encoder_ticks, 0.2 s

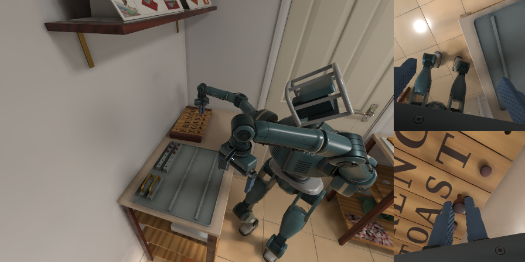R joints 97 124 -84 65 -98 99 -137, 28 -762 102, 1 1 -100, -98 22 -1, 16. L joints 138 -9 -127 46 -28 99 -136, 479 -34 359, 0 0 -100, 0 -100 0, 110. Torso joints 359. Base. Camera 814 199 854, -48 -63 -60, -79 61 -1
3157,3459,1089,2787,931,3175,487,16,3621,1940,606,2569,1732,3174,498,110,359,0,0,2048

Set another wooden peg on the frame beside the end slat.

3126,3442,1108,2644,923,3158,423,0,3621,1939,606,2566,1732,3177,497,110,359,0,0,2048
